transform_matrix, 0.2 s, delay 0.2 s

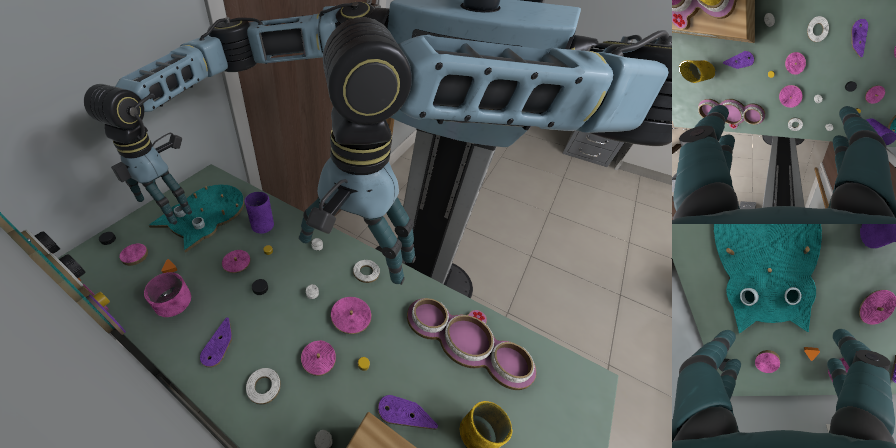R 506 -481 117, 0 0 -100, 11 99 0, 102, tips 19 -59 132, 19 59 132, -19 59 132, -19 -59 132. L 535 2 281, 0 0 -100, 0 -100 0, 112, tips 19 66 131, 19 -66 131, -19 -66 131, -19 66 131. Base. Camera 800 126 618, -60 -35 -72, -50 87 -1
right matrix: -0.994 0.108 0.002 0.506 0.108 0.994 0.003 -0.481 -0.001 0.004 -1.000 0.117; gripper: 0.102; thumb: 0.019 -0.059 0.132; index: 0.019 0.059 0.132; middle: -0.019 0.059 0.132; ring: -0.019 -0.059 0.132
left matrix: 1.000 0.000 -0.003 0.535 0.000 -1.000 0.002 0.002 -0.003 -0.002 -1.000 0.281; gripper: 0.112; thumb: 0.019 0.066 0.131; index: 0.019 -0.066 0.131; middle: -0.019 -0.066 0.131; ring: -0.019 0.066 0.131
base: 0.000 0.000 0.000

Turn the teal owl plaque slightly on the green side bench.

right matrix: -0.994 0.108 0.001 0.454 0.108 0.994 0.004 -0.495 0.000 0.004 -1.000 0.081; gripper: 0.097; thumb: 0.019 -0.055 0.131; index: 0.019 0.056 0.131; middle: -0.019 0.056 0.131; ring: -0.019 -0.057 0.131
left matrix: 1.000 0.000 -0.002 0.534 0.000 -1.000 0.002 0.002 -0.002 -0.002 -1.000 0.281
